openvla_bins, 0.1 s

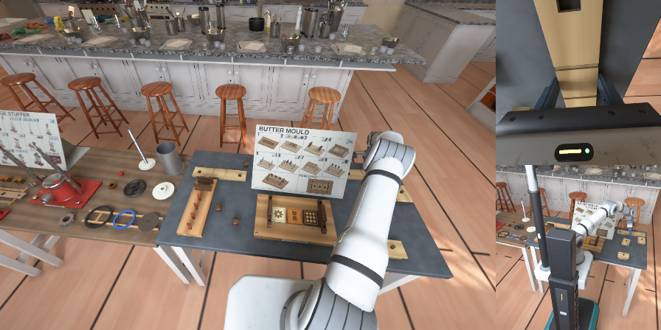R 608 45 992, 26 68 69, 6 -72 69, 61. Base. Camera 1563, 0 -69 -72

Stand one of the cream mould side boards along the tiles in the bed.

128 128 128 128 129 127 54 128 128 128
